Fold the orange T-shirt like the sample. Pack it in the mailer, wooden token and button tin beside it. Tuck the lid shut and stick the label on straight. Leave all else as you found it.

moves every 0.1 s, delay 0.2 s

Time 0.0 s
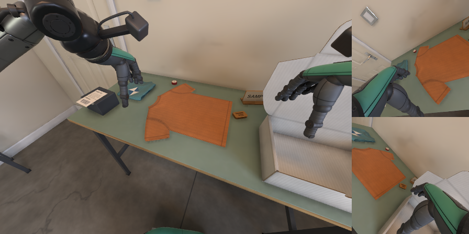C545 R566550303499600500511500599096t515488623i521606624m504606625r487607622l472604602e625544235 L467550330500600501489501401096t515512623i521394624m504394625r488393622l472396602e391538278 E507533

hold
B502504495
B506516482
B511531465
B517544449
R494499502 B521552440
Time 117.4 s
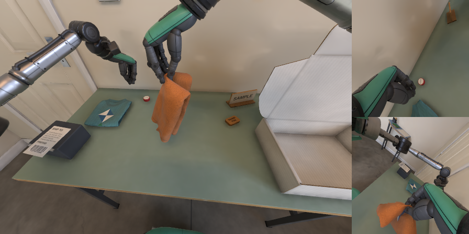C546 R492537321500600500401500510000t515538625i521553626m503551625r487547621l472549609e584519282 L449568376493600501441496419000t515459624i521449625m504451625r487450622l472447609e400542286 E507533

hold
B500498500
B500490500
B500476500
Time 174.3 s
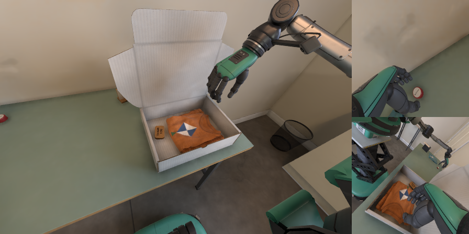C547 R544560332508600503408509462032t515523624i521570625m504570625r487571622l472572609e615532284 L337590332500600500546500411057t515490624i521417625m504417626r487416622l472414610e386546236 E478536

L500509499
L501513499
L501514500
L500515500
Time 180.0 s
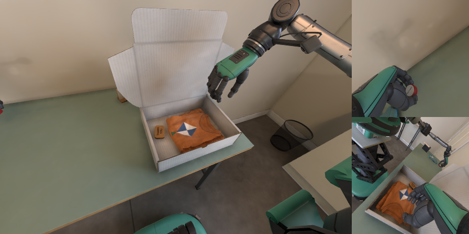C547 R544560331508600503408509462032t515523624i521570625m504570625r487571622l472572609e615532284 L351585328500600501540501408028t515475624i521432625m504431625r487437622l472435609e382546224 E478536

L529487492500505500500t500490498i500505499
L530490492500505500500t500489498
L532492492500505500500t500488497
L533492493499505500500t500488497
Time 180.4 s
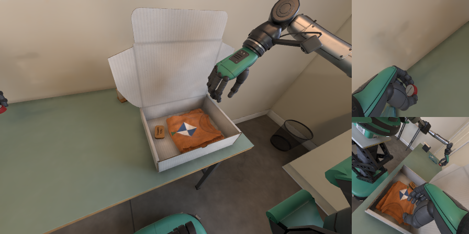C547 R544560331508600503408509462032t515523624i521570625m504570625r487571622l472572609e615532284 L364579324499600500533501406028t515475624i521433625m504431626r487437622l472435609e380545219 E478536

L534493492499505500500t500489498
L534493492499505500500t500490498i500504499
L535494492500505500500
L535493492500506500500t500491498m500506498
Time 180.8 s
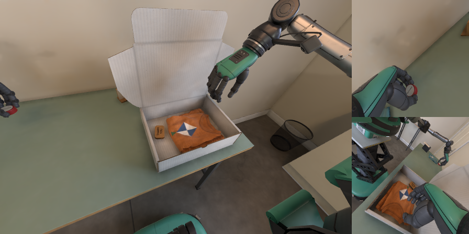C547 R544560331508600503408509462032t515523624i521570625m504570625r487571622l472572609e615532284 L376577321498600500527500404028t515475624i521433625m504431626r487437622l472435609e379544215 E478536

L536494492499506500500t500493498i500502499e499496497
L536495492499505500500t500492498e499496499
L536495493499505500500t500493498e500499501
L535496493500505500500t500489498i499504500e500500501
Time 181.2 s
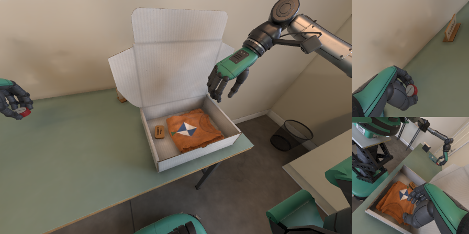C547 R544560331508600503408509462032t515523624i521570625m504570625r487571622l472572609e615532284 L391574318498600499519500402028t515475624i522433625m504431625r487437622l472435609e379543213 E478536

L535496494500505500500
L534498493499505500500t500491498i499503500
L534497494499505500500t500492498i500503499
L532497494500504500500t500493498i500502499
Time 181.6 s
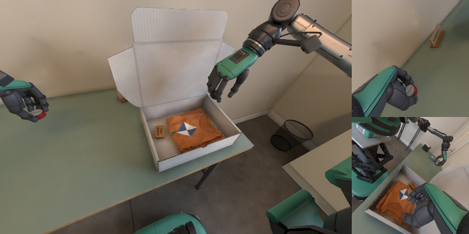C547 R544560331508600503408509462032t515523624i521570625m504570625r487571622l472572609e615532284 L406573316497600499512499401028t515475624i521433626m504431626r487437622l472435609e379543215 E478536

L531498495500504500500
L529499495500504500500
L527499496499503500500t500492499
L523499496499503500500
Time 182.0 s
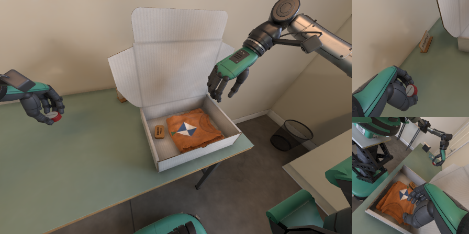C547 R544560331508600503408509462032t515523624i521570625m504570625r487571622l472572609e615532284 L418572313497600499507500400028t515475624i521433625m504431625r487437622l472435609e380544218 E478536

L514499497t500491499
Lt500491498
hold
L500500500
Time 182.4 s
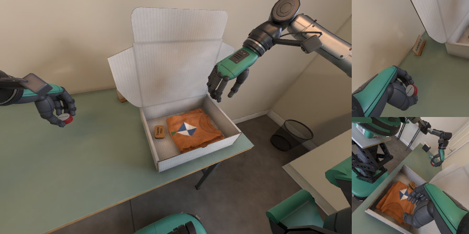C547 R544560331508600503408509462032t515523624i521570625m504570625r487571622l472572609e615532284 L425572312496600499504499400028t515475624i521432625m504431625r487437622l472435609e381545220 E478536

Lt499493499
B497497500
B493491500
Lt500492498 B487483501
B482477501
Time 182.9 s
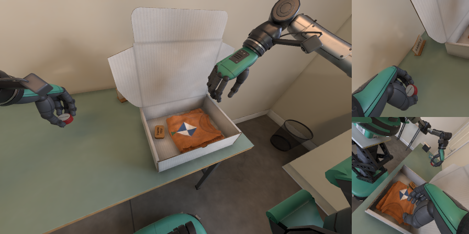C548 R544560331508600503408509462032t515523624i521570625m504570625r487571622l472572609e617532283 L425573312497600498504498400028t515475625i521433625m504431625r487437622l472435609e382545220 E478536

Lt500494498i500501500m500505498 B478471502
B474466502
Lt500493499i500502500 B471462502
Lt500491498m500506498 B468459502
